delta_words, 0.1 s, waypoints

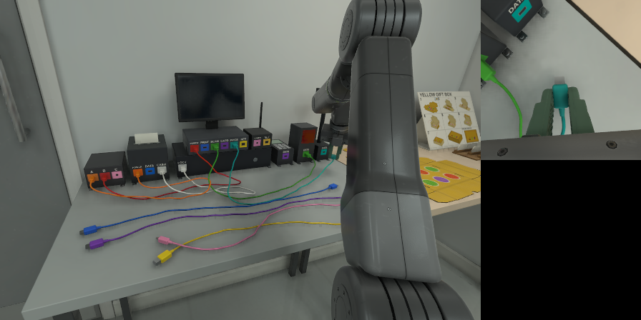R 361 325 850, 13 94 33, 92 1 -39, 15. Base. Camera 1195, 1 39 92, 100 -3 0

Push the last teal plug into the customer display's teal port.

R right 12 down 1 away 21 ccw 13 close 15 B500500500
